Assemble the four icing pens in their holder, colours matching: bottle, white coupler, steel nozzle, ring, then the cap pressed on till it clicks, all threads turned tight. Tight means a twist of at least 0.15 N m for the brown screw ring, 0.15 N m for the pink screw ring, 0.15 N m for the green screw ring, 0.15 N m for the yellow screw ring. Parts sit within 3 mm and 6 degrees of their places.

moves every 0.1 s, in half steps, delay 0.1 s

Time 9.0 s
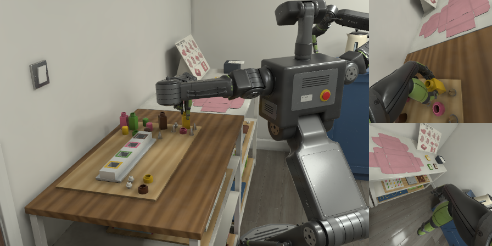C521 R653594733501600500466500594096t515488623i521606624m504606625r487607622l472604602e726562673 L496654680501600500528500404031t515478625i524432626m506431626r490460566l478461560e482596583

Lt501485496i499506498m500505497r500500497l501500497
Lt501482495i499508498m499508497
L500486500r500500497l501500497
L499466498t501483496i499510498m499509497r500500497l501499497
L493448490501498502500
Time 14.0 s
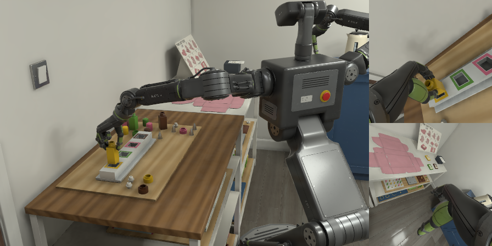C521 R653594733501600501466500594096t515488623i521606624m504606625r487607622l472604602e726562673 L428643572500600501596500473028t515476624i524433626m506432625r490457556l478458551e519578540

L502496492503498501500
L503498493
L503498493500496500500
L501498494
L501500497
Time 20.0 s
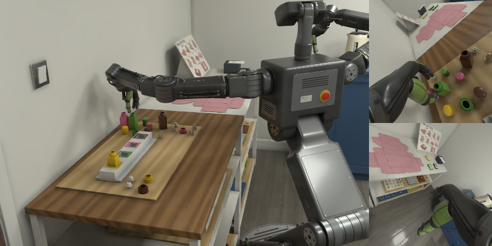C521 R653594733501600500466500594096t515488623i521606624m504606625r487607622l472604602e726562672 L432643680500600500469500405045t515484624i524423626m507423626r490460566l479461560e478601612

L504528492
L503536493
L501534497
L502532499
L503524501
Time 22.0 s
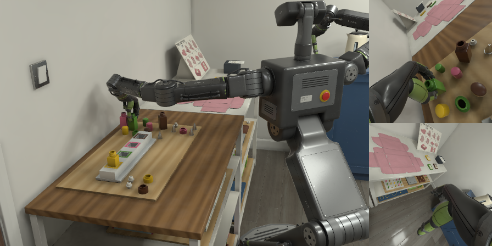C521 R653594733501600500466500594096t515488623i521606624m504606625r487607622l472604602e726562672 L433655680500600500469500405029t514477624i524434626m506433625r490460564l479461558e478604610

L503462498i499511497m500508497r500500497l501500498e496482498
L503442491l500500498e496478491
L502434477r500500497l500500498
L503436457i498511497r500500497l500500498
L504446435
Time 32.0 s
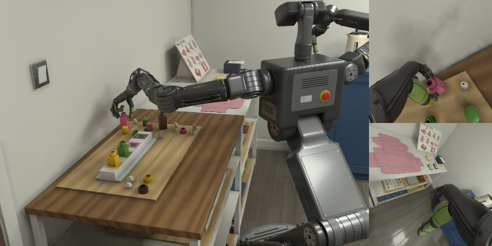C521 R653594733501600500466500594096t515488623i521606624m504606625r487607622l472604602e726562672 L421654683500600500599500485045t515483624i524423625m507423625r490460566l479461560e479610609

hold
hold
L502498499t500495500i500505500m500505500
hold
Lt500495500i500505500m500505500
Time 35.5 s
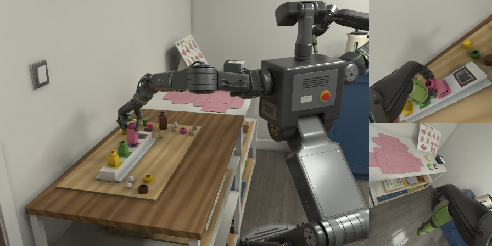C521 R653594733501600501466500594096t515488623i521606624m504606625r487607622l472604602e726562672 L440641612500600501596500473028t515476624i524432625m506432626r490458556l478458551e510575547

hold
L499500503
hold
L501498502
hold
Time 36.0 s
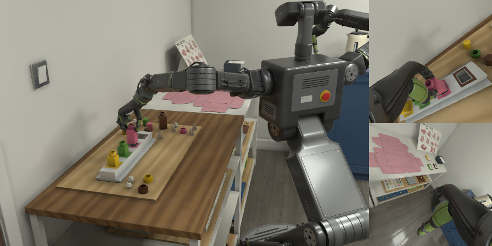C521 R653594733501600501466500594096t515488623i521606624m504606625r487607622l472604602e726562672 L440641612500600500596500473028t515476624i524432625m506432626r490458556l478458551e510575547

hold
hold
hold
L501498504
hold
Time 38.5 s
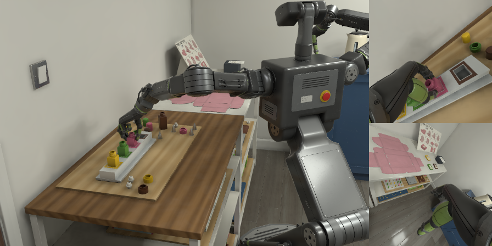C521 R653594733501600501466500594096t515488623i521606624m504606625r487607622l472604602e726562672 L440651612499600499596501473028t515476624i524432625m506432625r490458556l478458551e507577549

L501496502t500502500i500498500m500498500
L501492504t500504500i500496500m500496500
L503476508500502500500t500507500i500492499m500491500r500501502l500501501
L507460517500504500500t500507500m500492500r500502506l501503503e505498497
L518458541500510500500t500503500m500495500r500501505l501502505
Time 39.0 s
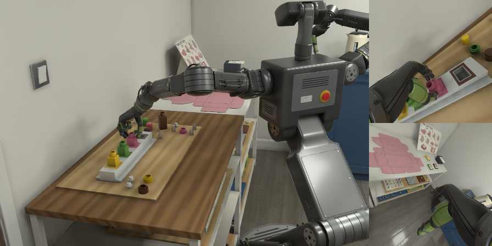C521 R653594733501600501466500594096t515488623i521606624m504606625r487607622l472604602e726562672 L440648613499600499596501472041t515482624i524426625m507425626r490458557l478459551e508576549

L528466566500518500500l500501503
L534476583500528500500m500501499r500500502l500500502
L538484592500534500500r500500502l500500502
L541492600499540498500
L543496606500546500500r500500502l501500502
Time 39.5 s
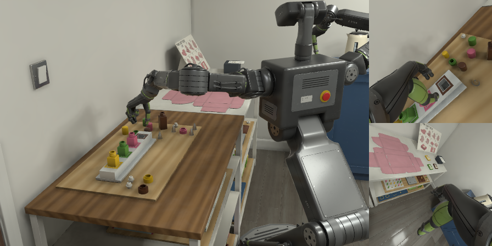C521 R653594733501600501466500594096t515488623i521606624m504606625r487607622l472604602e726562672 L448641633499600499587500450045t515484624i524423625m507423625r490459563l478461556e503577552

L544496608502550499500r500500502l501500502
L548498610502552499500r500500502
L547500608502548499500r500500502l500500502
L543500604500544500500
L540502596500538500500r500501501
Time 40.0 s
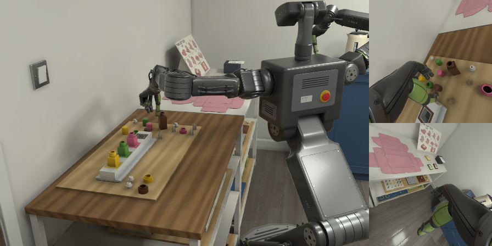C521 R653594733501600501466500594096t515488623i521606624m504606625r487607622l472604602e726562672 L460641662500600500556500417045t515484624i524423625m507424625r490459566l479461559e491585566

L537504586502530499500
L529506568502520499500
L519506545501512502500
L511506524501506502500
L506504508
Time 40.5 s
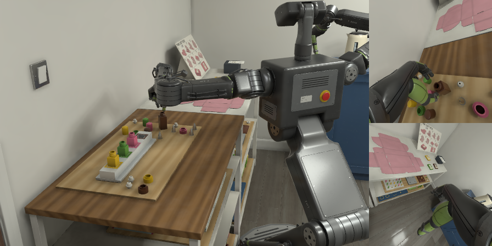C521 R653594733501600500466500594096t515488623i521606624m504606625r487607622l472604602e726562672 L468643680500600500537500407045t515484624i524423625m507424625r490460566l478461560e482595581

L500504500
hold
hold
L503498501500502500500
hold
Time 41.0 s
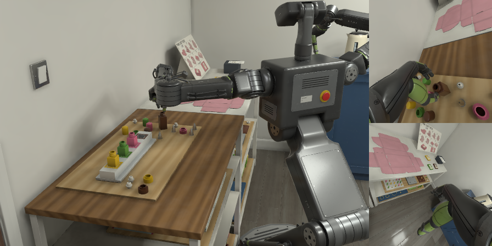C521 R653594733501600500466500594096t515488623i521606624m504606625r487607622l472604602e726562672 L468643681500600500537500407045t515484624i524423625m507424625r490460566l478461560e482595582

hold
L500498500
hold
hold
hold
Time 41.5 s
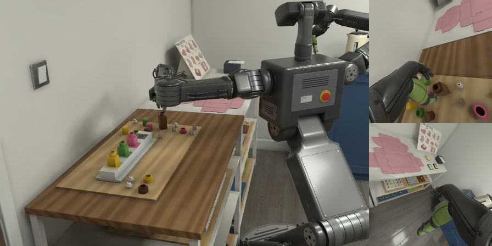C521 R653594733501600500466500594096t515488623i521606624m504606625r487607622l472604602e726562672 L468643681500600500536500407045t515484624i524423625m507424625r490460566l478461560e482595582

hold
L501500497
hold
hold
hold
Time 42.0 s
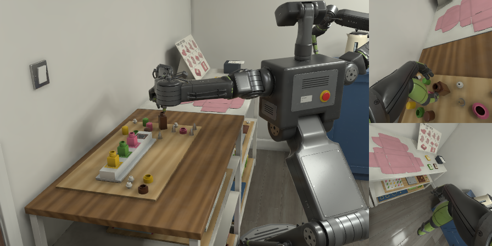C521 R653594733501600500466500594096t515488623i521606624m504606625r487607622l472604602e726562672 L468644680500600500536500407045t515484624i524423625m507424625r490460566l478461560e482595582

L502512496
L500526493500498500500
L501536494
L502536499
L502532499
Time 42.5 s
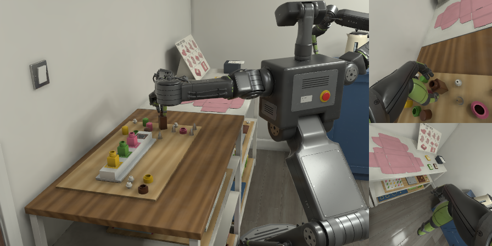C521 R653594733501600500466500594096t515488623i521606624m504606625r487607622l472604602e726562672 L468650679500600500537500407045t515484624i524423625m507424625r490460566l478461560e482595581

L500524500
L500514500
hold
hold
hold
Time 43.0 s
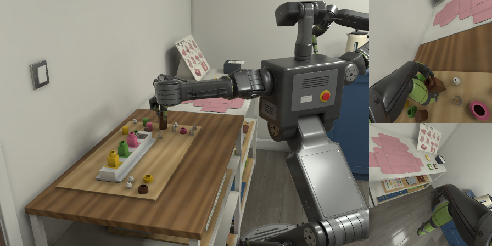C521 R653594733501600500466500594096t515488623i521606624m504606625r487607622l472604602e726562672 L468654679500600500537500407045t515484624i524423625m507424625r490460566l478461560e482595582

Lt500495500i500504500m500504500
L503498501
Lt500495500i500504500m500504500
L501498502t500496500i500504500m500504500
Lt500496500i500504500m500504500
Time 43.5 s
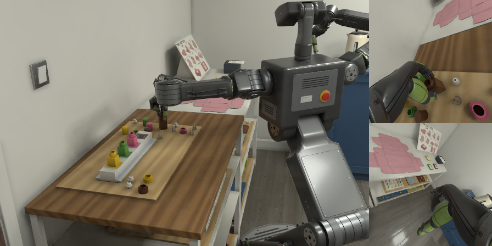C521 R653594733501600500466500594096t515488623i521606624m504606625r487607622l472604602e726562672 L468654679500600500537500407036t515479624i524427625m506428625r490460566l478461560e482595582

Lt500496500i500504500m500504500
Lt500501500i500504500m500501500
Lt500497499i499501500
Lt501490498i499503499m500503499r500499498l501500498
Lt502482496i499505499m499507498r500500497
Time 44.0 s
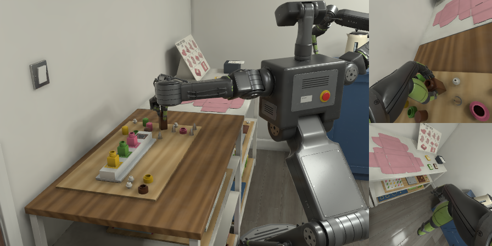C521 R653594733501600500466500594096t515488623i521606624m504606625r487607622l472604602e726562672 L468654680500600500537500407032t515477624i524431625m507430625r490460566l478461560e482596582

L501486497i499507499r500500497l501500497
L499464496t501484496i499509498m500509497r500500497l501500497
L492446481500506500500r500500497
L482440459500516500500r500500497l500500498
L469446436500526500500t501484496r500500497l500500498e523472448
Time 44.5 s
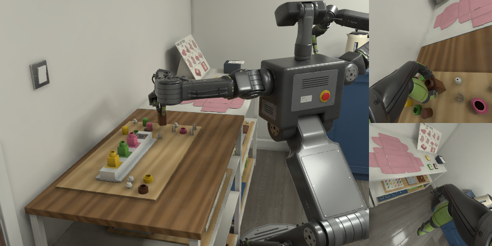C521 R653594733501600500466500594096t515488623i521606624m504606625r487607622l472604602e726562672 L467647677500600500534500406028t515474624i523431625m507431625r490460561l479461556e483594580

L461458418500534500500e530472441
L455472405500542500500r500499497l500499498e531478445
L452482400500548500500e526492456
L452484400500548500500
L453488406500544500500r500499498l500499499
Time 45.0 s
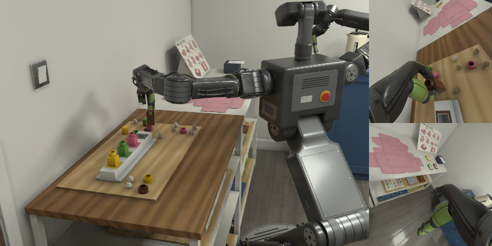C521 R653594733501600501466500594096t515488623i521606624m504606625r487607622l472604602e726562672 L455638652500600500498500400028t515475624i523431625m507431625r490459558l479460553e490588566

L461494418500536500500
L470498434500526500500
L481502457498516501500r499498499l500499499
L490508478
L497512495497504499500
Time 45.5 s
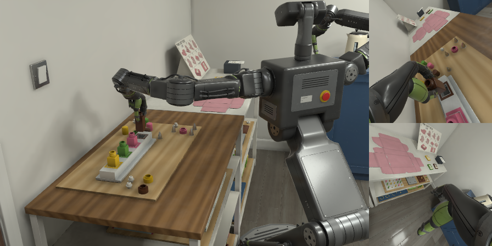C521 R653594733501600501466500594096t515488623i521606624m504606625r487607622l472604602e726562672 L447638634500600501474501404028t515475624i523431625m507431625r490458556l478458551e492589562

L498510501
L501508502
L502504503
L502502503
L501502502
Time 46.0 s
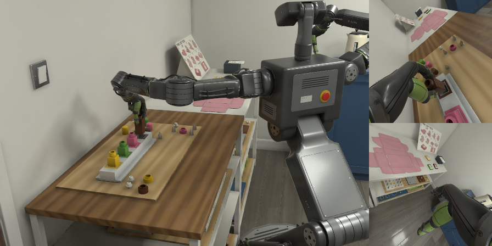C521 R653594733501600501466500594096t515488623i521606624m504606625r487607622l472604602e726562672 L446640634501600500473500404028t515475624i523431625m507431625r489457556l478458551e492589563

hold
hold
hold
hold
hold
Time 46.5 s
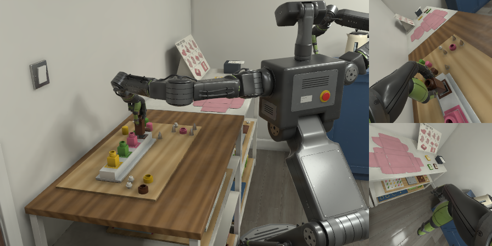C521 R653594733501600501466500594096t515488623i521606624m504606625r487607622l472604602e726562672 L446641634501600500473500404028t515475624i523431625m507431625r489457556l478458551e492589563

L504496502
hold
hold
L501498502
hold
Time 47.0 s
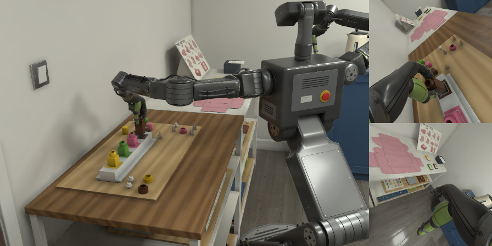C521 R653594733501600501466500594096t515488623i521606624m504606625r487607622l472604602e726562672 L447641634501600500473500404028t515475624i523431625m507431625r489457556l478458551e492589563

hold
L500506500
L502514499502502499500
L502514499
L501510502
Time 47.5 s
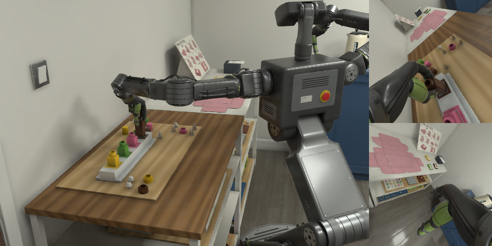C521 R653594733501600501466500594096t515488623i521606624m504606625r487607622l472604602e726562672 L447643634501600501472501404028t515475624i523431625m507431625r489457556l478458551e492589563

L501510502
L501514502
L501520502
L502524503
L502522503
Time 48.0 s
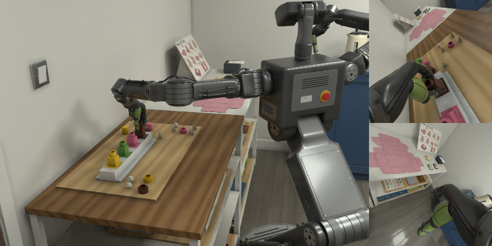C521 R653594733501600501466500594096t515488623i521606624m504606625r487607622l472604602e726562672 L446648634501600501472501404028t515475624i523431625m507431625r489457556l478458551e491590564

L503516501
L503508501
L501502502
hold
hold
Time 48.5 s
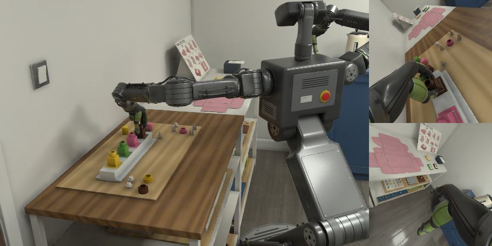C521 R653594733501600501466500594096t515488623i521606624m504606625r487607622l472604602e726562672 L446651634501600501472501404028t515475624i523431625m507431625r489457556l478458551e491590564

hold
Lt500492498i500504499m499504499
Lt499500500i500501500m500501500
L501496502t500502500i500498500m500498500
L501490502t500504500i500496500m501496500
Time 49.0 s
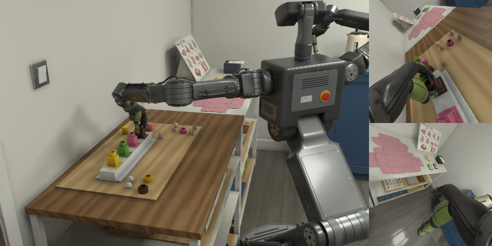C521 R653594733501600501466500594096t515488623i521606624m504606625r487607622l472604602e726562672 L447651634501600501472501404031t515476624i524431625m507431625r489457556l478458551e491590564

L503474501t500506500i500493500m500494500r500501502l500501501
L504456502i500495500r501503503l500500503
L511442512r500501505l500501503
L521440527r500501503l501502506
L536456546t501500500r500499505
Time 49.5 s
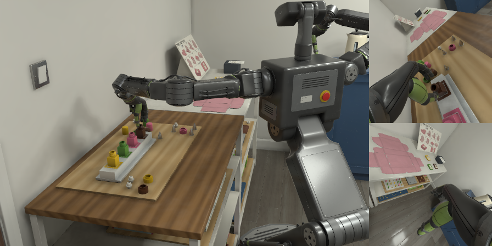C521 R653594733501600501466500594096t515488623i521606624m504606625r487607622l472604602e726562672 L448641635501600501472501404043t514482624i524424625m507424625r490459560l478459554e492589563

L549476566r500501505l501500503
L558498579r500501505l500500502
L563512586
L565526586498498501500
L568532590l501500501
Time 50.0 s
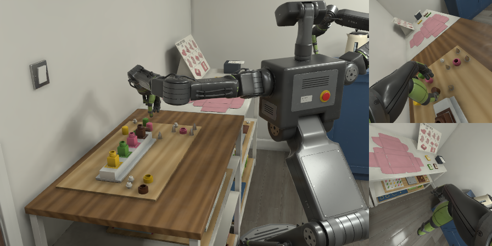C521 R653594733501600501466500594096t515488623i521606624m504606625r487607622l472604602e726562672 L462639654501600500472500404043t515482624i524424625m507424625r490460566l478461559e489589567

L568536587
L564536585
L559534576
L553532568
L540528552
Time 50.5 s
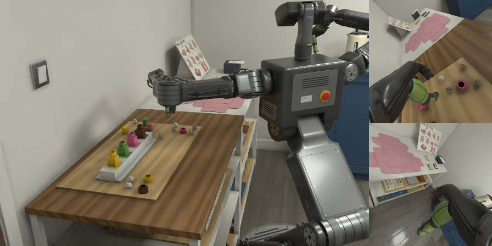C521 R653594733501600501466500594096t515488623i521606624m504606625r487607622l472604602e726562672 L479649677501600499473500404043t515482624i524424625m507424625r490460566l479461560e483595580

L525522534
L514514517
L506510506
hold
L502502499
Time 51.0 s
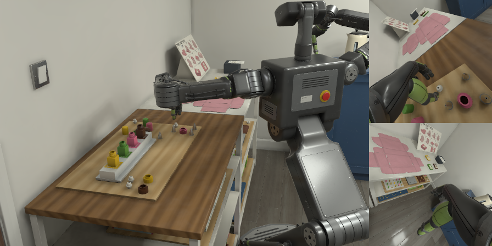C521 R653594733501600500466500594096t515488623i521606624m504606625r487607622l472604602e726562672 L484654683501600500473500404043t515482624i524424625m507424625r490460566l479461560e480599587

hold
hold
L500498500
hold
hold
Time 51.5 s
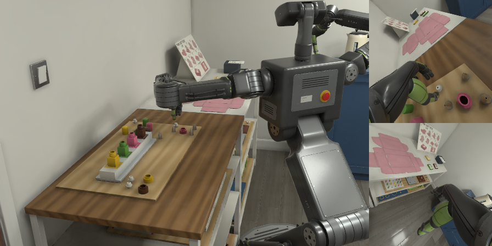C521 R653594733501600500466500594096t515488623i521606624m504606625r487607622l472604602e726562672 L484655683500600500473500404043t515482624i524424625m507424625r490460566l479461560e481599587

hold
hold
hold
hold
L499498498
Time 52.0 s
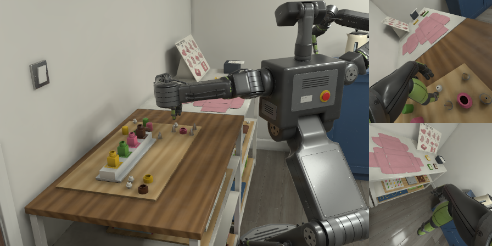C521 R653594733501600500466500594096t515488623i521606624m504606625r487607622l472604602e726562672 L484655683500600500473500404043t515482624i524424625m507424625r490460566l479461560e480599587

hold
hold
hold
L501514497t500495500i500505500m500505500
L499530498
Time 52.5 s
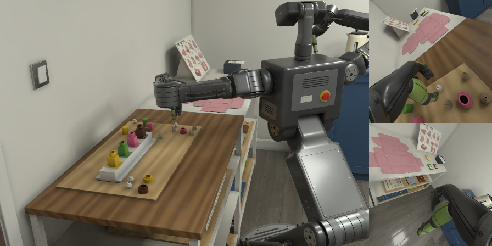C521 R653594733501600500466500594096t515488623i521606624m504606625r487607622l472604602e726562672 L483655683500600500473500404043t515482624i524424625m507424625r490460566l479461560e481599587

L499534498t500495500i500505500m500505500
L500528500t500496500i500505500m500505500
L502526499t500496500
L502522499501500502500i500502500m500502500r500500499
L500512500i500501500r500500499
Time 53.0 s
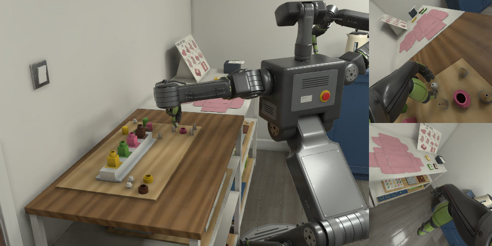C521 R653594733501600500466500594096t515488623i521606624m504606625r487607622l472604602e726562672 L483663683500600500473500404028t515475624i524432625m507432625r490460566l479461560e480600588

Lt500495498i500503499m500503499l500500499
Lt499500500i500501500m499500500r500500501l500501500
hold
Lt500498501i500503501m500504501
Li500504500m500504500
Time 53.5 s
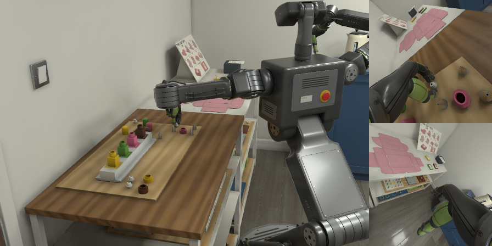C521 R653594733501600500466500594096t515488623i521606624m504606625r487607622l472604602e726562672 L483665683500600500473500404025t515474624i524433625m506433625r490460567l479461560e480600588

Lt500495500i500505500m500505500r500500499
Lt500495500i500506500m500505500
Lt500495500m500505500
Lt500496500i500506500m500505500
Lt500499499i500502499m500501499
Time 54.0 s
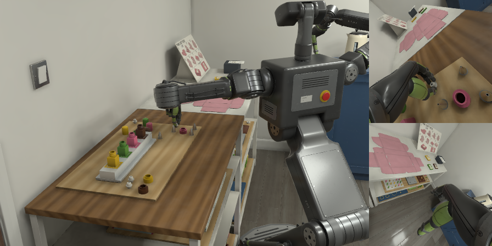C521 R653594733501600500466500594096t515488623i521606624m504606625r487607622l472604602e726562672 L483664683500600500473500404012t515467625i524441626m506441626r490460566l479461560e480600588

Lt500495498i499503498m500502498l500499499
L500496500t501490497i499504498m500504498r500500497l501500498
L499478498l501500497
L497456495t501490497i499504499m500505498r500500497l501499497
L487444480t501490497i499506498m500507497r500500497l501500497
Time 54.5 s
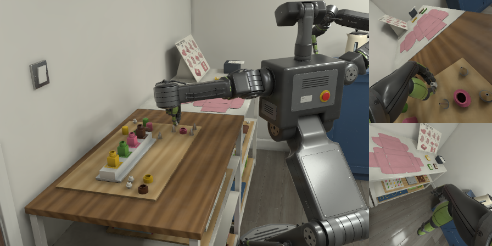C521 R653594733501600500466500594096t515488623i521606624m504606625r487607622l472604602e726562672 L483661682500600500473500404009t515466624i524442625m506441626r490460563l479461557e480600587

L475442464r500500497l501500498
L464446450r500500497l500500498
L454456439
L449462431r500499497l500500498
L445464426e522482451
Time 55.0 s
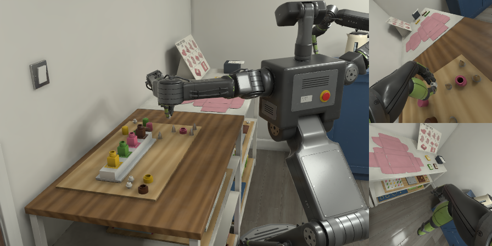C521 R653594733501600500466500594096t515488623i521606624m504606625r487607622l472604602e726562672 L474648670500600500473500404009t515466624i524443625m507441626r490460560l479460554e484593578

L442466421l500499498e523486456
L441468419e522488461
L441470419r500499499
L440470422
L444474427i499505499r499499499l500499499
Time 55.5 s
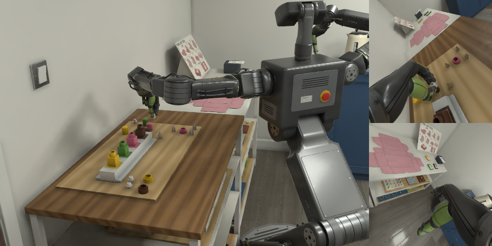C521 R653594733501600500466500594096t515488623i521606624m504606625r487607622l472604602e726562672 L458639648500600501473501404009t515466624i524443625m507441626r490459557l478460552e490589566

L450478433
L463484448
L474490465m499508496r500498499
L486500483
L494508494
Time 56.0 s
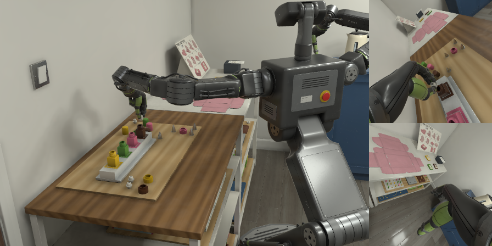C521 R653594733501600501466500594096t515488623i521606624m504606625r487607622l472604602e726562672 L447635634500600501473501404009t515466624i524443625m506441625r490458556l478459551e492588562

L498510501
L501508502
L501506502
L501504502
L501502502
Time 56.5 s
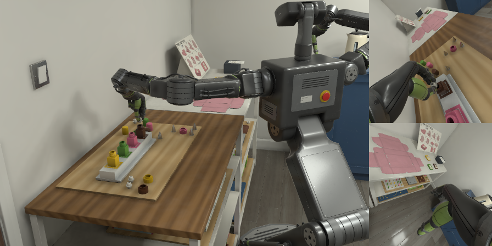C521 R653594733501600501466500594096t515488623i521606624m504606625r487607622l472604602e726562672 L447638633500600500473500404008t515466624i524443625m506441625r490457556l478459551e492588562

hold
L501500502
hold
hold
hold
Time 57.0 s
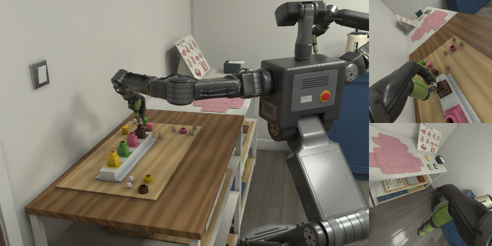C521 R653594733501600501466500594096t515488623i521606624m504606625r487607622l472604602e726562672 L447638633500600500473500404008t515466624i524443625m506441625r490457556l478459551e492588563

hold
hold
L502496503
hold
hold
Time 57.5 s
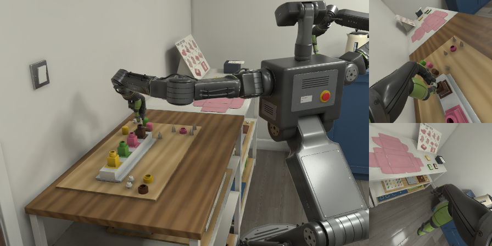C521 R653594733501600501466500594096t515488623i521606624m504606625r487607622l472604602e726562672 L447638633500600500473500404008t515466624i524443625m506441625r490457556l478459551e492588563

hold
L498506504501500490500
L496510505500500483500
L498510504501500487500
L499508503
